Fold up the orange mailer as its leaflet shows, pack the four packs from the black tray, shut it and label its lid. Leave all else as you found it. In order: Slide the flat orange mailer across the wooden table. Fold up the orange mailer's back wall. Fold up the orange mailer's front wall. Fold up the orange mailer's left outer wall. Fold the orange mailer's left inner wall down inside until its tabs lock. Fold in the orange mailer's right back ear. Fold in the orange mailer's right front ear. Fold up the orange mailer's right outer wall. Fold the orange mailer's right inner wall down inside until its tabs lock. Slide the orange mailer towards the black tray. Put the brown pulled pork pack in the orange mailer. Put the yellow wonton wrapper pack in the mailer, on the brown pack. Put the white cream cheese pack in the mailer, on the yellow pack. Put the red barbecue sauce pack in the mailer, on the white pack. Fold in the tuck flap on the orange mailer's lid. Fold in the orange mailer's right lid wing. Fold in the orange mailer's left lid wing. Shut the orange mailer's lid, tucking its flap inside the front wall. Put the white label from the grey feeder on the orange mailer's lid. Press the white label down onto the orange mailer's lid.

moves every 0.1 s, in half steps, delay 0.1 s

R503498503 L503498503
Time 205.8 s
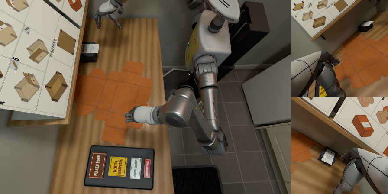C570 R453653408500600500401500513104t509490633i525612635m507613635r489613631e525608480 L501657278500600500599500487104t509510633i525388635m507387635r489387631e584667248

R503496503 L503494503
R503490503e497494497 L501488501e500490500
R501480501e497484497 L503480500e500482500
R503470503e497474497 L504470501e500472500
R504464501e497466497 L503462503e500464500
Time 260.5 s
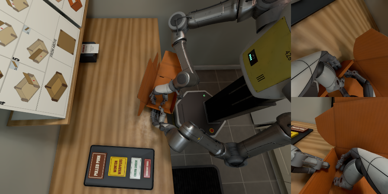C570 R525698308496593462405508531026t515528634i526568634m506573635r489573631e553647407 L524690296505522597553417517036t517462631i525412636m506408637r489417631e618689234

R499508465i500503501m500501500r499501500 L505496509t499503501i500508499m500512499
R498510463i501504501 L504498513t499506501i500509499m501514498
R501508466i502506502e496500467 Lt499506501m501516498
R502504476i502506502 Lt499504501i500509500m501518498
Ri503506502 Lt500502501i500509500m501519498
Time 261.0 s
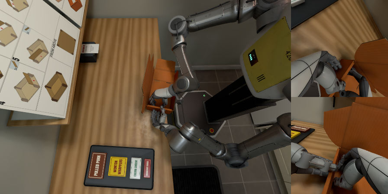C570 R524700302495593463406508532027t515528634i523569634m506573635r488574631e553647401 L524690294504525597553417519047t515474633i525414635m506408636r489417631e619688233

R504504490i503507502 L505498520t500502500i500510499m501520497
R504504496 L505500517t500503500m500521497
R503506497i504508503 L504506516i500509499m500520496
R501506496i504509503 L505512514t500502500i500507500m499517497
R501504496i505509503 L507518516
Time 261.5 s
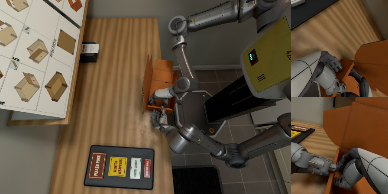C570 R524700302495593463405508532027t515528634i523570635m506573635r488574631e553648401 L524691294504523597553417518043t513481634i525421635m507423634r489417631e619688233

R503506494i505510502 L507528516m499506499
R500506494i505510502 L508534517i499501500
Ri505510502 L511536517t501493499i499497501m500500501
R499506493 L511530517t502487500i499494502m500497502
Ri504511502 Lt503480500i499491503m500494503
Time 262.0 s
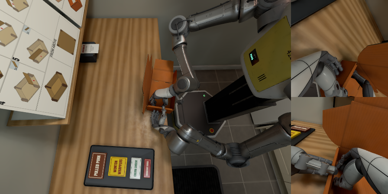C570 R525701303495593463405508531028t515528634i525571635m506573635r488574631e554648402 L523694294503522598553417517050t511496634i526428633m506433632r489417631e620689234

Lt504476499i499488503m500491503
Lt505473499i499487503m500489504
Lt505470498i498485503m500489504r499499500
Ri503511501 Lt506467497i499484502m501487503
R499502493 Lt506465496i499484501m501486503
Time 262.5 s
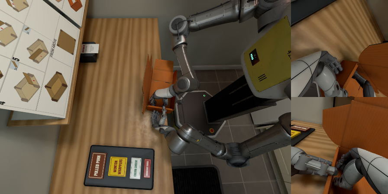C570 R525701303495593463405508531028t515528634i525572635m506573635r488574631e554648402 L523694294503522598553417517055t511495634i524422635m506426633r489417631e620689234

R501498501499500499500 Lt506463495i500490500m500484504
R505494514499504499500i503510502 Lt507461495i501500500m500483506
R507484521500506500500 Lt507460494i501507500m500482506
R511472523i501502500 Lt507459493i501508499m500482506
R514450520501502499500i500499500e487474512
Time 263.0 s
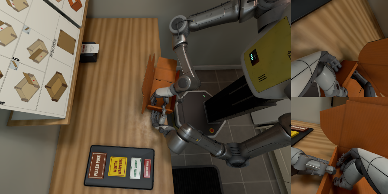C570 R526698305494593463406508534034t515528634i528583637m506574635r489573631e554648404 L524695295505523597553417517050t514477633i525412636m507409637r489419631e620689234

R514430517504500499500t500499500i499497500m500501500r500503501e480462508 Lt503483496i500505500m500502500
R514418512504500499500i498494499e479460501 L503516506506502500500t502491498m499503500r499496500
R515424510504500499500t500498500m500502500r500502500e482462498 Lt500497500i500506500m499504500
R517446506t499497500i498498499m500503500r500503500 Lt499503501m499504499r498493500
R514474503503498500500t500498500i499499499m500501500r500502500 Lt499507502i500505499m500505498r498492500
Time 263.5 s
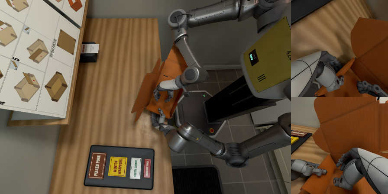C570 R530681308495594465407508535033t515527634i526577636m506575635r488575631e550640405 L524696295505525597554418519029t517460630i525416636m506413637r490422631e620689234

R513492499t499496500i499503500m500504500r500504500 Lt498510502r498491500
R513498499501498501500t500499500i500501500m500501500r500501500 Lt498511502r498490500
R514498497501498501500t499496500i500504500m500504500r500504500 Lt498510502m500501500r497489499
R514500497501498501500t500499500i500501500m500501500r500501500 Lt499508502r497489499
R514500497500496503500t499496500i500504500m500504500r500504500 Lt499506501r497488499
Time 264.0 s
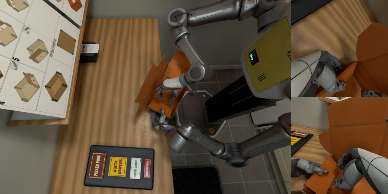C570 R533680308494594466406507534041t514522634i525579635m506580635r488580631e550640403 L524695295505525597554418519043t514478634i525420635m506417636r489421631e620689234

R514500497500496503500t500499500i500501500m500501500r500501500 Li500498500r497488500
R514500497500496503500t499496500i500504500m500504500r500504500 Lt500501500r497488500
R516502496500496503500t500499500i500501500m500501500r500501500 Li500498501r497488500
R514502495500496503500t499496500i500503500m500503500r500503500 Lt500498500m500501500r497488499
R514500495500496503500t500499500i500501500m500501500r500501500 Lr497488499
